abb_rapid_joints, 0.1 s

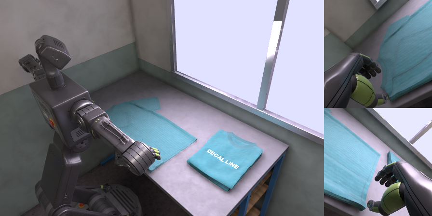R joints -1 93 -76 144 -48 -62 119, 242 -309 84, 28 0 -96, 96 0 28, 46, tips 15 16 125, 21 78 126, 4 78 125, -12 78 122, -28 80 109. L joints -4 95 -73 143 -47 -61 120, 241 319 81, 27 2 -96, -96 0 -27, 47, tips 15 -16 124, 21 -78 125, 4 -78 126, -12 -78 122, -28 -80 109. Torso joints 461. Base. Camera -240 -1030 1061, 51 62 -60, 73 -68 -7
T_ROB_R: MoveAbsJ [-0.9,93.4,-76.2,143.8,-47.6,-61.6,118.7], vmax, fine, tool0;
T_ROB_R: g_MoveTo 46.4;
T_ROB_R: Set_thumb [14.7,16.3,124.7];
T_ROB_R: Set_index [21.4,77.7,125.6];
T_ROB_R: Set_middle [3.7,77.7,125.5];
T_ROB_R: Set_ring [-12.4,78.2,122.0];
T_ROB_R: Set_little [-28.1,80.1,109.3];
T_ROB_L: MoveAbsJ [-3.8,94.9,-73.1,143.0,-46.7,-60.6,119.5], vmax, fine, tool0;
T_ROB_L: g_MoveTo 46.6;
T_ROB_L: Set_thumb [14.9,-16.0,124.2];
T_ROB_L: Set_index [21.0,-77.6,125.1];
T_ROB_L: Set_middle [3.6,-77.6,125.5];
T_ROB_L: Set_ring [-12.3,-78.3,121.9];
T_ROB_L: Set_little [-28.0,-80.1,109.2];
Set_torso [461.4];
Set_base [0.0,0.0,0.0];

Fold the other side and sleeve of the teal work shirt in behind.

T_ROB_R: MoveAbsJ [-0.8,93.3,-76.2,143.7,-47.7,-61.6,118.7], vmax, fine, tool0;
T_ROB_R: g_MoveTo 46.8;
T_ROB_R: Set_thumb [14.9,16.7,124.7];
T_ROB_R: Set_index [21.3,77.9,125.6];
T_ROB_R: Set_middle [3.8,77.8,125.4];
T_ROB_R: Set_ring [-12.4,78.5,122.0];
T_ROB_R: Set_little [-28.0,80.3,109.3];
T_ROB_L: MoveAbsJ [-3.6,95.1,-72.8,143.3,-46.3,-60.4,119.3], vmax, fine, tool0;
T_ROB_L: g_MoveTo 47.1;
T_ROB_L: Set_thumb [15.1,-15.6,124.2];
T_ROB_L: Set_index [21.0,-77.8,125.1];
T_ROB_L: Set_middle [3.7,-77.8,125.5];
T_ROB_L: Set_ring [-12.3,-78.6,121.9];
T_ROB_L: Set_little [-28.0,-80.3,109.2];
